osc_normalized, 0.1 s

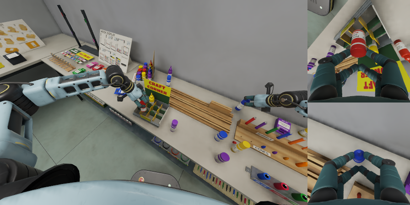R 594 -495 117, 59 -1 -81, -1 -100 0, 16, tips 18 -15 131, 19 17 131, -19 6 128, -19 -6 128. L 482 113 154, 22 -43 -88, 89 45 0, 30, tips 18 22 130, 19 -24 131, -19 -7 125, -19 7 125. Base. Camera 128 10 597, 62 9 -78, 15 -99 0

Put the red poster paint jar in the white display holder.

[0.000, 0.000, 0.000, 0.000, 0.000, 0.000, 0.98, 0.000, 0.000, 0.000, 0.000, 0.000, 0.000, 0.000, 0.000, 0.000, 0.000, 0.000, 0.000, 0.000, 0.000, 0.000, 0.000, 0.000, 0.000, 0.72, 0.000, 0.000, 0.000, 0.000, 0.000, 0.000, 0.000, 0.000, 0.000, 0.000, 0.000, 0.000, 0.000, 0.000, 0.000]
